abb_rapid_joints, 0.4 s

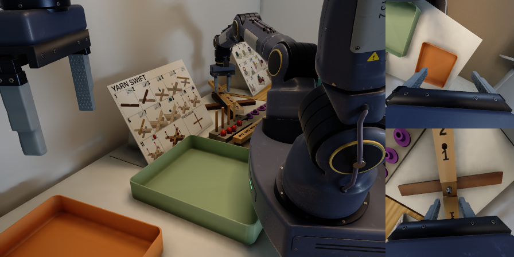R joints 68 62 -10 28 2 73 1, 270 -795 81, 0 1 -100, 95 31 0, 48. L joints 3 8 0 87 -20 84 -1, 419 323 405, 0 0 -100, 0 100 0, 110. Torso joints 594. Base. Camera 226 628 540, 12 -90 -42, -99 -12 -3
T_ROB_R: MoveAbsJ [67.7,61.6,-9.6,27.6,2.3,72.7,0.9], vmax, fine, tool0;
T_ROB_R: g_MoveTo 47.7;
T_ROB_L: MoveAbsJ [3.2,8.0,0.2,86.8,-20.1,84.5,-1.2], vmax, fine, tool0;
T_ROB_L: g_MoveTo 110.0;
Set_torso [593.9];
Set_base [0.0,0.0,0.0];

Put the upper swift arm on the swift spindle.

T_ROB_R: MoveAbsJ [66.4,41.8,-12.3,59.3,3.3,60.7,9.0], vmax, fine, tool0;
T_ROB_R: g_MoveTo 50.7;
Set_base [0.0,0.1,0.0];
